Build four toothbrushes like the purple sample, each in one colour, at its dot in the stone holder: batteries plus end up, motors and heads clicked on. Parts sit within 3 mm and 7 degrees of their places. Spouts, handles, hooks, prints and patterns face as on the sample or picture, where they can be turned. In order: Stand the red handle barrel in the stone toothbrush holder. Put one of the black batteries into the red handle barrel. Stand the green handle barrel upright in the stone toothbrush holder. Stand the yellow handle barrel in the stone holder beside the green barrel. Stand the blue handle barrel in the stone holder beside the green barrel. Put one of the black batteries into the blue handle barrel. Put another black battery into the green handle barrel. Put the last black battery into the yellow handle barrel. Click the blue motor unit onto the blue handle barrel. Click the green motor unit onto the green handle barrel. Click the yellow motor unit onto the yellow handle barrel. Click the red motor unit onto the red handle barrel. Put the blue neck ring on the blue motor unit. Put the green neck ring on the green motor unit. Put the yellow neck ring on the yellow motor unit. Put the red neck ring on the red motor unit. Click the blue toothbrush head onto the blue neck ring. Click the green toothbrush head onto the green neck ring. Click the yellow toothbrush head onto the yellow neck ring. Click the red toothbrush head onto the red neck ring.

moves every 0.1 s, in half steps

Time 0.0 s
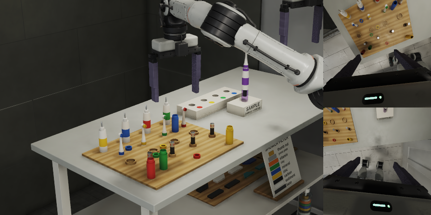C521 R608614675500600500586500551128e682560674 L506637624500600500586500551128e533568553

hold
R500496500 L500496500
R500486500e500486500 L500486500e500486500
R500474500e500472500 L500474500e500472500
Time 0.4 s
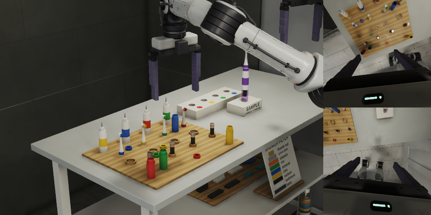C521 R608611675500600500586500551128e682558674 L506635624500600500586500551128e533567553

R500462500e500462500 L500462500e500462500
R500454500e498458498 L500454500e500458500
R500450500e498456498 L500450500e502456500
R500452498e498458498 L500452500e502456500
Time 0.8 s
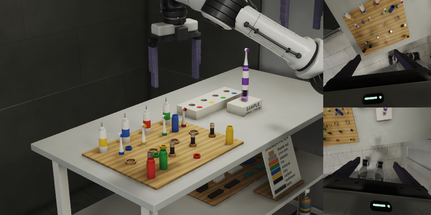C521 R608601675500600500586500551128e682549674 L506624623500600500586500551128e533558553

R500458500e500460500 L500458500e500458500
R500460500e500460500 L500460500e500460500
R500464500e500462500 L500464500e498462500
R500462500e500462500 L500462500e500462500
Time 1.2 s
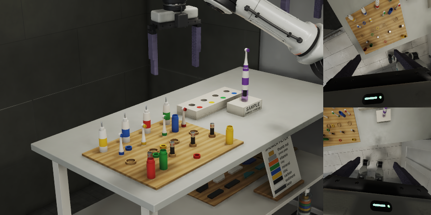C521 R608592675500600500586500551128e681541674 L506615623500600500586500551128e533549553

R500462500e500462500 L500462500e500462500
R500462500e500462500 L500462500e500462500
R500464500e500462500 L500464500e500462500
R500464500e500462500 L500464500e500462500
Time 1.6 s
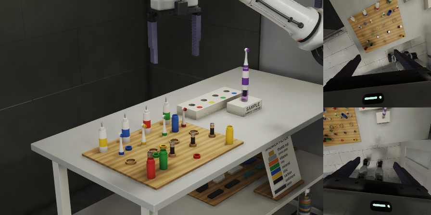C521 R608584675500600500586500551128e681532674 L506607623500600500586500551128e533541553

R500462500e500462500 L500462500e500462500
R500462500e500462502 L500462500e500462500
R500468500e502462502 L500468500e498462500
R500478500e502466504 L500478500e496468500
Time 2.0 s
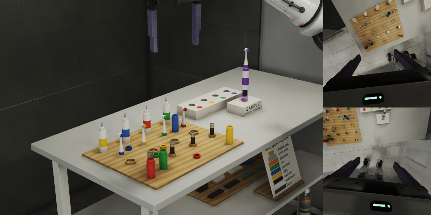C521 R608576675500600500586500551128e681524674 L506599624500600500586500551128e533532553

R500490500
hold
hold
hold
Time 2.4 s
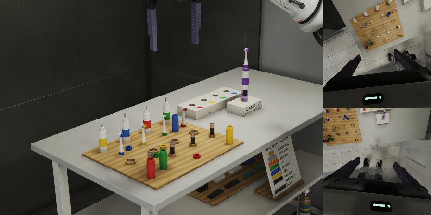C521 R608576675500600500586500551128e682522674 L506599623500600500586500551128e533531553

hold
hold
B500500503
B500500510
B500500519
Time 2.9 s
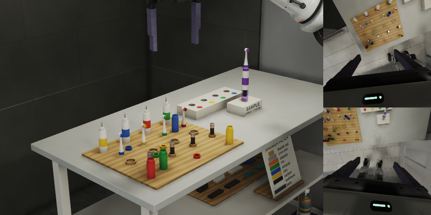C521 R607576674500600500585500552128e680522675 L506599622500600500585500552128e533531552

B500500527
L498500498 B500500534
B499500541
B499500547
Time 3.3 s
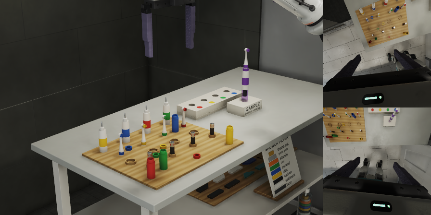C521 R597576669500600500580500561128e671522676 L502599606500600500579500561128e536531539

R498500498 L500498498 B500500554
L500500498 B500500560
R498500500 B499500565
L500500498 B499500569
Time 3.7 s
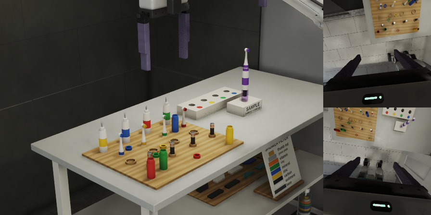C521 R581576656500600500567500574128e652522677 L499599577500600500567500574128e545531517

B499500573
B500500577
B500500580
B499500581
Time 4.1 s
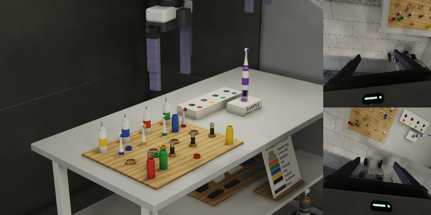C521 R565576636500600500548500588128e629522673 L504599540500600500548500588128e562531493

B499500581
L502498498 B499500582
B499500582
B499500580
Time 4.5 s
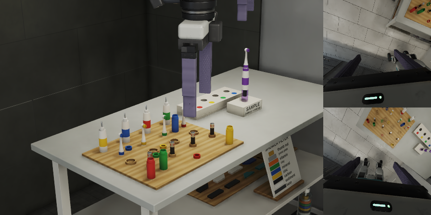C521 R553576611500600500525500597128e606522662 L518599502500600500525500597128e587531471

B500500577
B500500574
R500500500 B499500571
L500500502 B499500567
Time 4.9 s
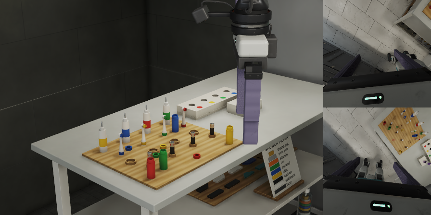C521 R548576586500600500502500600128e588522648 L539599472500600500502500600128e613531458

B500500562
B500500556
B499500550
R500500502 B499500543
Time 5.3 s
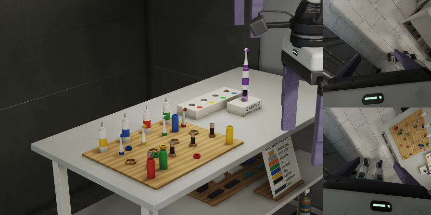C521 R549576566500600500485500599128e577522635 L559599453500600500484500599128e634531451

L500500500 B500500536
L498500502 B500500529
B500500522
B500500514
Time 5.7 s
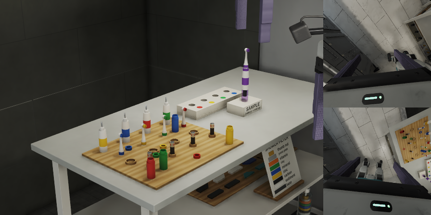C521 R550576556500600500475500597128e572522627 L571599445500600500475500597128e646531450

R500498502 L498500502
B506500494
B517499482
L496500500 B531499469
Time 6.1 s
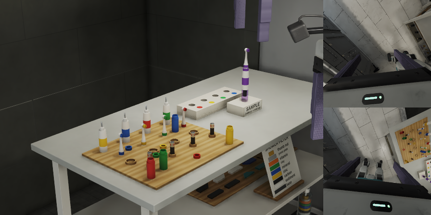C521 R548575557499600500477500597128e570521628 L566599445499600500477500597128e641531450

R492504502 B543498458
R494504502 L494502500 B552498448
B558497442
L498500504 B561497439
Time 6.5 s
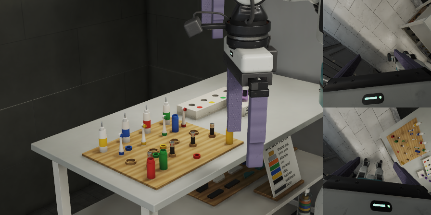C521 R524576571500600500492500600128e557522637 L526599457500600500492500600128e600530450

R500500502 B561496439
B558496441
B552497447
B543498456
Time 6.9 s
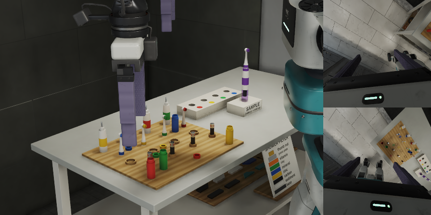C521 R500576591500600500510500600128e544522650 L481599479500600500509500600128e553530458

B532499467
L504498496 B519500480
R504498496 B507500492
L506498494
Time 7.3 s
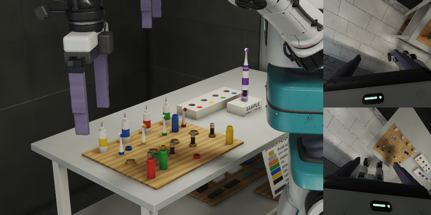C521 R491576600500600500517500599128e540522655 L465599489501600500516500599128e536530464

L504498496
hold
hold
hold
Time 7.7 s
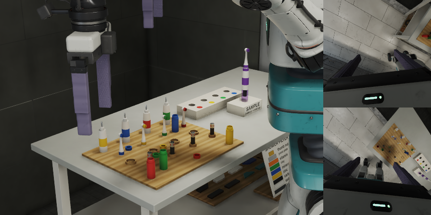C521 R492576599500600500516500599128e540522655 L466599488500600500516500599128e537531463

hold
R500502500500500500460
R500514502500500500460
R502532506500500502460
R503560510502500506500
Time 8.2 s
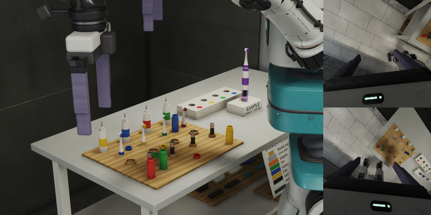C521 R492579600499600500516500599116e540523657 L466599488500600500516500599128e537531463

R505584514501502510460
R503596516501502512460e504516538
R503598518503502514468
R505598518503502516500
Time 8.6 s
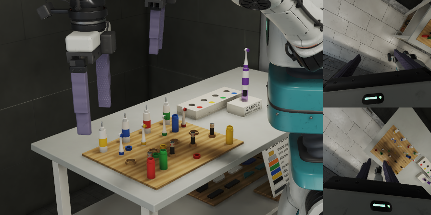C521 R493599603490599502518499598044e540526664 L466599488500600500516500599128e537530463

R505598516503502516500
R503598516503502516500
R503600516503502516500e492518507
R503598518503500516500e490518501
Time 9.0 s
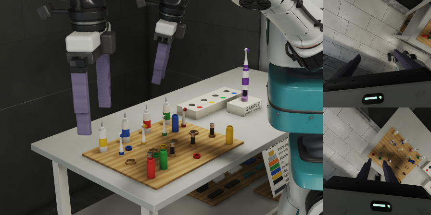C521 R494621607478597505519500598044e539531668 L466599488500600500516500599128e537531463

R503598516503500516500e482522495
R503598516503502516500
R505598516503502514500
R505598516501502514500
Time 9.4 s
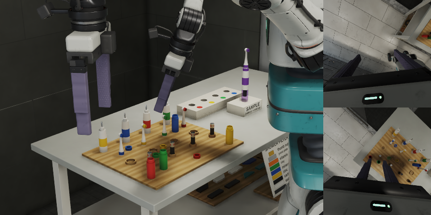C521 R495643610467594507520499598044e534538666 L466599488500600500516500599128e537530463

R503596516501502514500e468570496
R501586512501500512500e473590512
R502572508502500508500e481594519
R500550506e489566509
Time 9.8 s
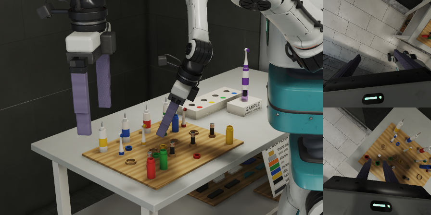C521 R496662613460591509521500598044e528556667 L466599488500600500516500599128e537531463

R498532502
R498514500
R500504500
hold
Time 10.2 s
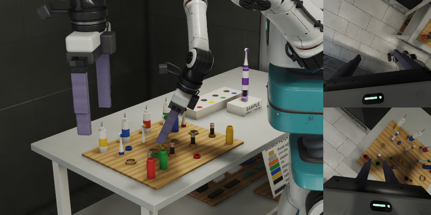C521 R496667613459591509521500598044e527560667 L466599488500600500516500599128e537531463

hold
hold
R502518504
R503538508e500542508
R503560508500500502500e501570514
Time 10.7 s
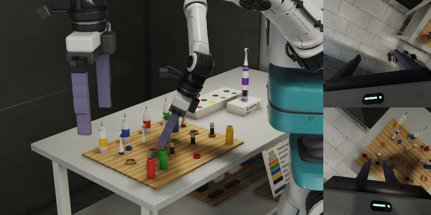C521 R496671614459591509521500598044e527564668 L466599488500600500516500599128e537531463

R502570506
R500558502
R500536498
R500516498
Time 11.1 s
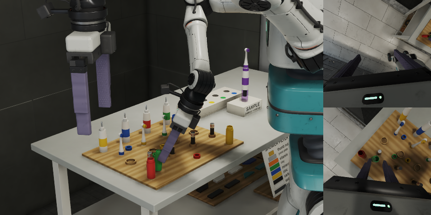C521 R496683615458590509521500598044e526575668 L466599488500600500516500599128e537531463

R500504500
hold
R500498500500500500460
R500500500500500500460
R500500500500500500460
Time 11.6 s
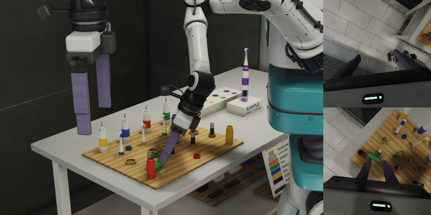C521 R496683615458590509521500598044e526576668 L466599488500600500516500599128e537531463

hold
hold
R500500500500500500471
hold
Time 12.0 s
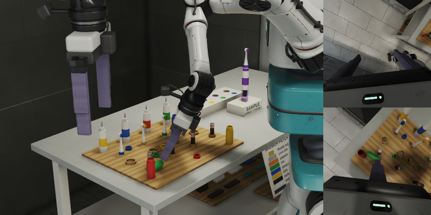C521 R496683615458590509521500598000e526576668 L466599488500600500516500599128e537531463

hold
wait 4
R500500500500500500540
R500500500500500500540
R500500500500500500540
